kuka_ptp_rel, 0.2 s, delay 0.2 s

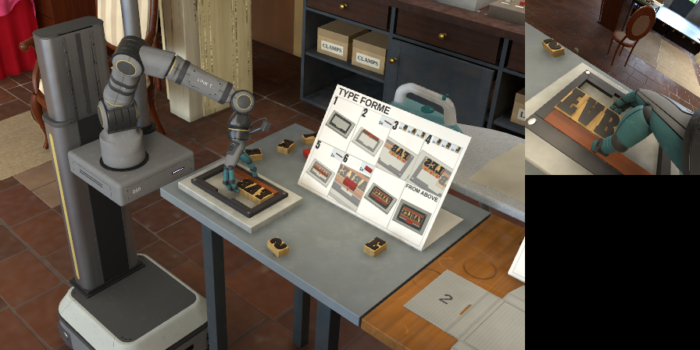R joints 20 27 53 103 -52 70 152, 491 105 51, 31 25 -92, -2 -96 -26, 57, tips 13 4 105, 18 74 105, 3 75 105. Torso joints 480. Base. Camera 1615 -942 1044, -60 59 -53, 70 71 0

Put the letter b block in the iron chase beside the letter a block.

PTP_REL {A1 0.86, A2 -1.09, A3 0.39, A4 -0.25, A5 1.01, A6 0.34, A7 -1.34}
GRIP(63.6)
SET_thumb({thumb_x 0.0, thumb_y -1.6, thumb_z 0.0})
SET_index({index_x 0.0, index_y 2.1, index_z 0.0})
SET_middle({middle_x 0.0, middle_y 1.9, middle_z 0.0})
